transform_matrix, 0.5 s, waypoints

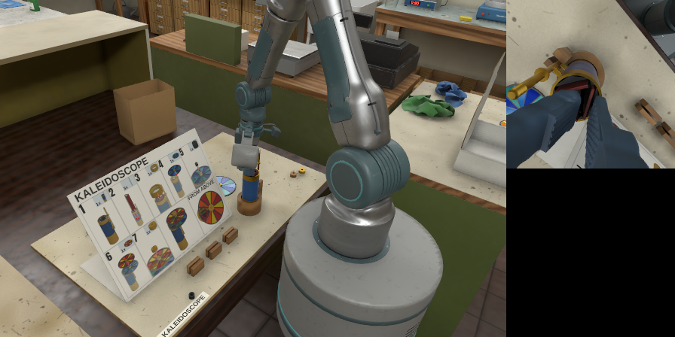R 423 -79 176, -1 1 -100, -60 80 1, 12. Camera -224 640 849, 54 -62 -57, -73 -68 5
matrix: -0.798 -0.602 -0.009 0.423 -0.602 0.798 0.011 -0.079 0.000 0.014 -1.000 0.176; gripper: 0.012

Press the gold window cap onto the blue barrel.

matrix: -0.756 -0.653 0.047 0.438 -0.654 0.757 0.000 -0.083 -0.035 -0.031 -0.999 0.250; gripper: 0.011
